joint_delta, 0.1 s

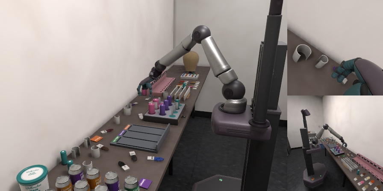R joints 27 37 4 89 26 22 -42, 624 -194 117, -2 0 -100, 100 -7 -2, 61, tips 15 9 125, 24 85 125, 6 84 126, -10 41 66, -22 40 59. Torso joints 561. Base. Camera 103 1250 642, 33 -89 -33, -94 -34 -3

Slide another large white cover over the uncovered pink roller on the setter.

R308560350430474483716499t500500500i500500500m500500500r500499500l500500500 B500500500
